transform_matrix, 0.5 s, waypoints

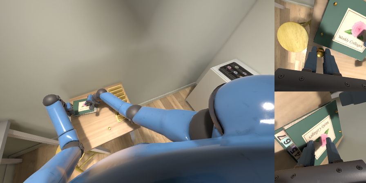R 605 217 850, 24 67 -70, 24 66 71, 31. L 550 340 874, 4 1 -100, 9 -100 -1, 20. Base. Camera 94 -26 1620, 52 -20 -83, -36 -93 0
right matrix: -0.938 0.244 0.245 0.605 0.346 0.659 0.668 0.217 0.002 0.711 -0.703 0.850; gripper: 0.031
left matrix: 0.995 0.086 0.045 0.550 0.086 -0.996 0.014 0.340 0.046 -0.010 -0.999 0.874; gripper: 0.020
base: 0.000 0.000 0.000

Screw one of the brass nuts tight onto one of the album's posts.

right matrix: -0.938 0.248 0.242 0.604 0.346 0.665 0.662 0.217 0.003 0.705 -0.709 0.840; gripper: 0.032
left matrix: 0.997 0.082 0.004 0.589 0.082 -0.997 0.005 0.347 0.005 -0.004 -1.000 0.878; gripper: 0.000
